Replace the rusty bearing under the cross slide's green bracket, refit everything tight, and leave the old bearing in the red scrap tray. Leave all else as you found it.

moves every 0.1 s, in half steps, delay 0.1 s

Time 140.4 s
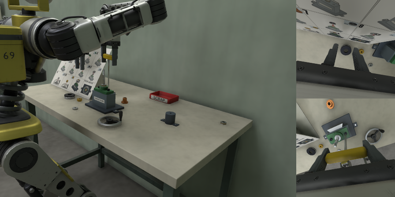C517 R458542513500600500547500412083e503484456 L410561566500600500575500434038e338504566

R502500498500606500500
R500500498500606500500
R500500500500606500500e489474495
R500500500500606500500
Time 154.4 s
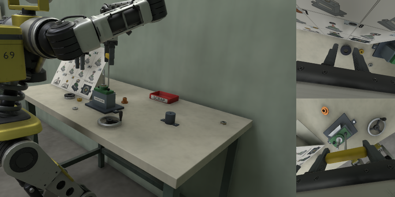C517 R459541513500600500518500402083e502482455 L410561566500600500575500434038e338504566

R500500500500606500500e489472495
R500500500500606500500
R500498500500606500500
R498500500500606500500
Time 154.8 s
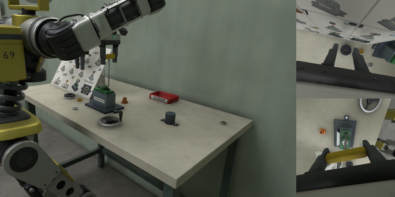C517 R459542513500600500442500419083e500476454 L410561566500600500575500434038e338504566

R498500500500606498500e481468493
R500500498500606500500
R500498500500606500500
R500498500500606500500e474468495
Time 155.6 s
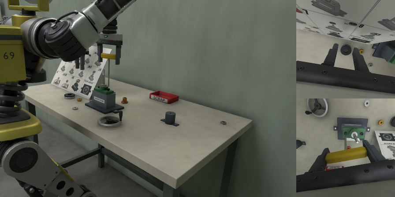C517 R458542513500600500421500561083e490463452 L410561566500600500575500434038e338504566

R500498502500606500500
R500498500500606500500
R500500500500606500500
R500500500500606500500e454468500
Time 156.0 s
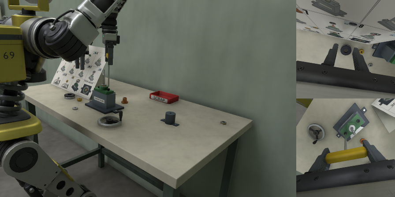C517 R458541513500600500490500600083e482457451 L410561566500600500575500434038e338504566

R500500500500598500500
R500498500500560500500
R500500500500520500500
R502500500500504500500
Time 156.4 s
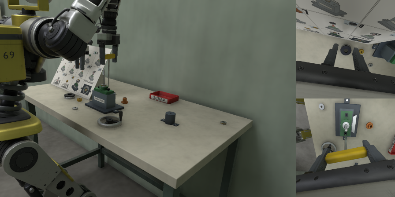C517 R458541513500600500545500589083e476452451 L410561566500600500575500434038e338504566

hold
R500500500
R498506500
R498514500
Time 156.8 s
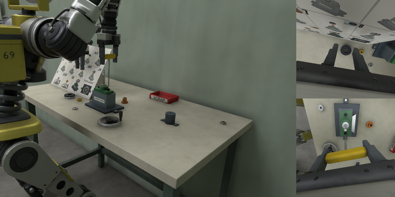C517 R458542513500600500546500589083e476453452 L410561566500600500575500434038e338504566

R500518500
R500518498
R500512500
hold
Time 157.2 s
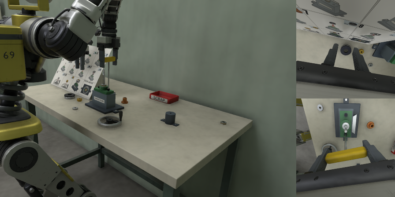C517 R458545513500600500546500589083e476453453 L410561566500600500575500434038e338504566

hold
R500506500500454500500
R500506498500408500500
R500506498500392500500
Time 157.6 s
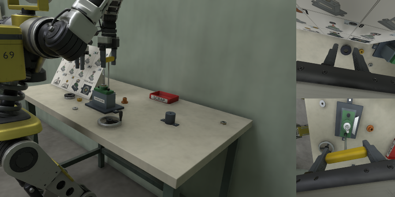C517 R458545513500600500514500599083e480456453 L410561566500600500575500434038e338504566

R500506500500390500500
R502506500498390500500
R502506500498390502500
R502506498500390502500
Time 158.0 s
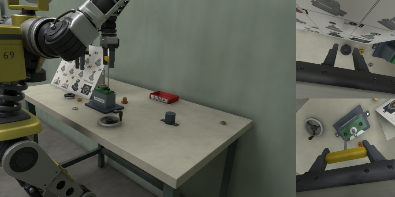C517 R458545513500600500437500578083e489463453 L410561566500600500575500434038e338504566

R502506498500390500500e528530502
R502506500500390500500
R502506500500390500500
R502506500500390500500
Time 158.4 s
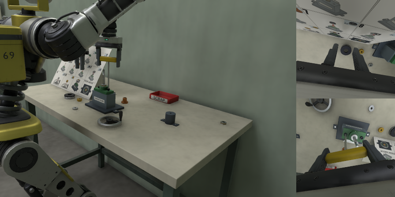C517 R458545513500600500400500507083e495470454 L410561566500600500575500434038e338504566

R502506500500390500500e522530503
R502506500500390500500
R502506500500390500500
R502506500500390500500e518528502
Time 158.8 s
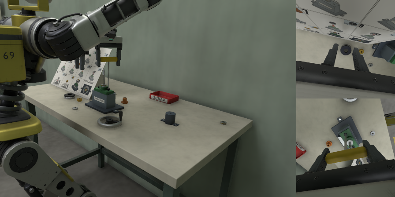C517 R458545512501600500427500432083e499476455 L410561566500600500575500434038e338504566

R502506500500390500500
R502506502500390500500
R502506502500390500500
R502504502500390500500e512524504
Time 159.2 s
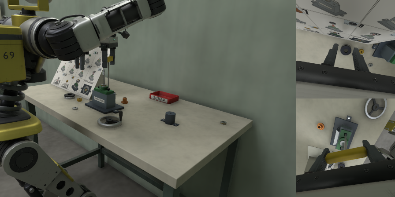C517 R458545513500600500501500400083e502482456 L410561566500600500575500434038e338504566

R502504502500390502500
R502506502500390502500
R500506500500390500500e508522503
R500506500502390500500
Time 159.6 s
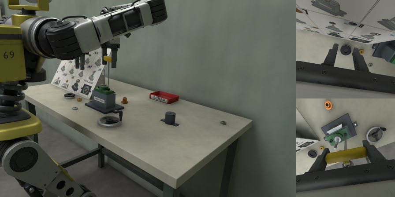C517 R458545513500600500574500432083e504487457 L410561566500600500575500434038e338504566

R500506500500390500500
R502506500500390500500
R502506500500396500500e503518504
R500506500500436500500
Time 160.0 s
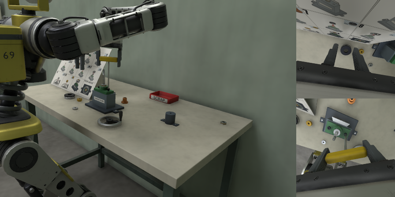C517 R458545513500600500600500506083e505491457 L410561566500600500575500434038e338504566

R500506500500476500500
hold
hold
R502504500500512500500
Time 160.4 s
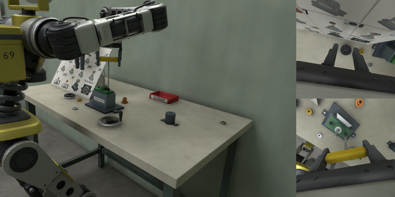C517 R458545513500600500599500517083e505491458 L410561566500600500575500434038e338504566

R502500500500522500500
R500486500500518500500
R500470500500510500500
R498474498500522500500
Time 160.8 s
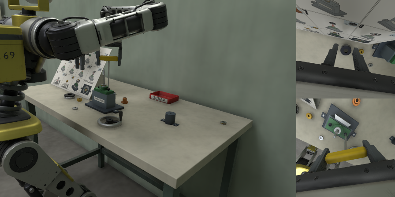C517 R458541513500600500600500505083e505490457 L410561566500600500575500434038e338504566

R495490495500542500500
R491500493500568500500e495480495
R489500491500588502500e493476493
R487498490500592502500e493476493
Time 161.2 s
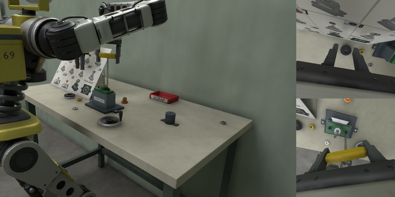C517 R457540511500600500591500458083e504486456 L410561566500600500575500434038e338504566

R489500493500588500500e492478497
R488500496500580500500e490478499
R488498498500574500500
R488498498500572500500
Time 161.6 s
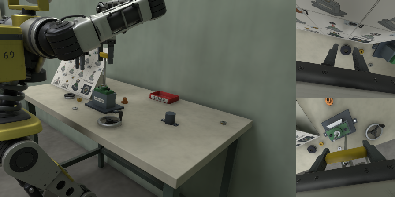C517 R454540510500600500549500413083e501481456 L410561566500600500575500434038e338504566

R488498502500574500500
R487498504500578502500
R489498507500584500500e479472503
R489498509500594500500e473466505
